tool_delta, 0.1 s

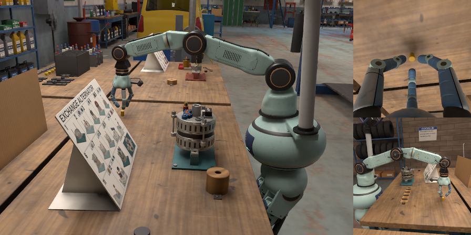R -245 481 1563, -1 100 0, -69 0 -72, 30, tips 0 -23 146, 20 11 146, -20 12 146. Base. Camera 536, 1 32 95, 100 -3 0

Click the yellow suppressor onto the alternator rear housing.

R499500508500500500501t500501500i500500500m500500500
